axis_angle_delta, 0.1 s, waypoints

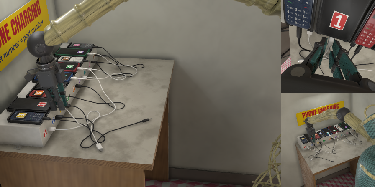R 979 -191 108, -10 2 -100, -32 -95 1, 17. Base. Camera 825 929 802, -11 -85 -52, -99 15 -4

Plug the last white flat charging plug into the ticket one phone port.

position: 0.1 -0.1 0.0; rotation: -0.63 0.39 -0.67 0.2; gripper: 2.8
base: 0.0 0.0 0.0
